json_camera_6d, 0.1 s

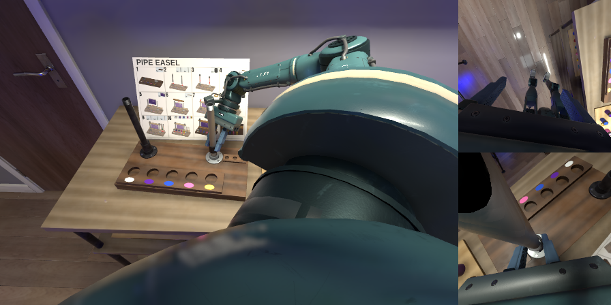R -53 -24 677, -37 90 25, -81 -44 39, 29. L -388 189 161, 0 67 75, 56 -62 55, 110. Base. Head -56 48. Camera 582, 0 -67 -75
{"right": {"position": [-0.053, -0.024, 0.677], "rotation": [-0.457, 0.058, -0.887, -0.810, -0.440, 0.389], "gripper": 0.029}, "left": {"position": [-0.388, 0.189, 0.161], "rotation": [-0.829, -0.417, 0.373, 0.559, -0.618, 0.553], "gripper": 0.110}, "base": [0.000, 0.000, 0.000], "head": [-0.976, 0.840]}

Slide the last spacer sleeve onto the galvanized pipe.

{"right": {"position": [-0.053, -0.014, 0.689], "rotation": [-0.459, 0.059, -0.887, -0.809, -0.440, 0.389], "gripper": 0.000}, "left": {"position": [-0.388, 0.189, 0.161], "rotation": [-0.829, -0.417, 0.373, 0.559, -0.618, 0.553], "gripper": 0.110}, "base": [0.000, 0.000, 0.000], "head": [-0.975, 0.840]}
